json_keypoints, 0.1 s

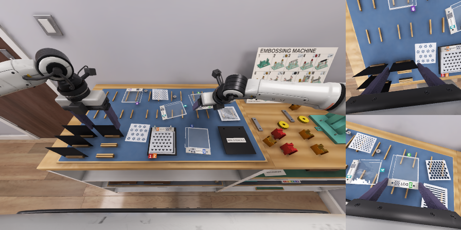R 574 -170 911, 50 8 -86, 15 -99 -1, 106. L 420 284 956, 0 -1 -100, 0 -100 1, 99. Base. Head 0 50. Camera 147 0 1351, 64 0 -77, 0 -100 0
{"right": {"points": [512.9, -180.0, 1013.7, 563.9, -107.6, 911.0, 583.1, -232.5, 910.2]}, "left": {"points": [420.5, 284.9, 1076.1, 420.7, 224.6, 956.5, 420.2, 343.9, 955.8]}, "base": [0.0, 0.0, 0.000], "head": [-0.001, 0.874]}

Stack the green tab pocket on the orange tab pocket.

{"right": {"points": [474.3, -182.2, 1008.1, 528.9, -112.8, 906.7, 546.4, -232.9, 906.6]}, "left": {"points": [420.4, 284.7, 1076.1, 420.7, 226.9, 956.4, 420.2, 341.3, 955.8]}, "base": [-0.1, 0.0, 0.000], "head": [0.002, 0.873]}
